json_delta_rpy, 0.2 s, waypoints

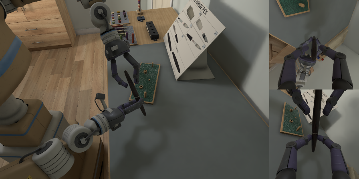R 574 -29 111, 67 72 -20, 64 -42 64, 10, tips 0 -13 145, 0 14 146. L 548 12 169, 39 -50 -78, 84 -16 52, 30, tips 0 23 146, 0 -23 147. Base. Camera 601 -396 560, -7 69 -72, 100 5 -5

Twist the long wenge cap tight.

{"right": {"position": {"x": -0.2, "y": 0.1, "z": -0.1}, "grip": 0.00, "thumb": {"thumb_x": 0.0, "thumb_y": 19.4, "thumb_z": -9.9}, "index": {"index_x": 0.0, "index_y": -29.6, "index_z": -16.0}}, "left": {"position": {"x": 0.1, "y": 1.2, "z": -0.5}, "rotation": {"roll": -8.0, "pitch": 15.1, "yaw": 20.1}, "thumb": {"thumb_x": 0.0, "thumb_y": -0.1, "thumb_z": 0.0}, "index": {"index_x": 0.0, "index_y": -0.1, "index_z": 0.1}}}
